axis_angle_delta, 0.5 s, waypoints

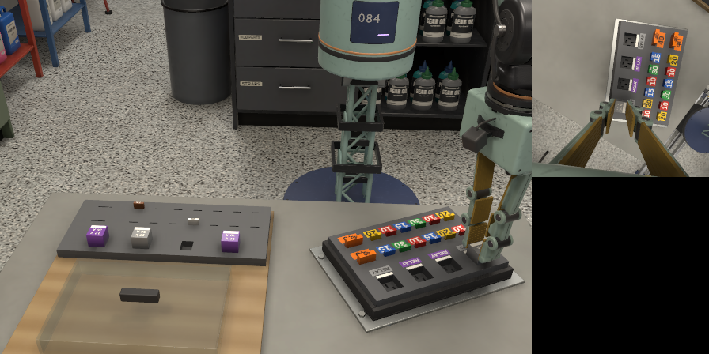R 998 96 74, 0 0 -100, -91 -42 0, 27. Base. Camera 1729 -198 659, -84 -5 -55, -6 100 0

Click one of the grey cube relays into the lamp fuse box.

position: 0.0 0.0 -1.7; gripper: 0.0
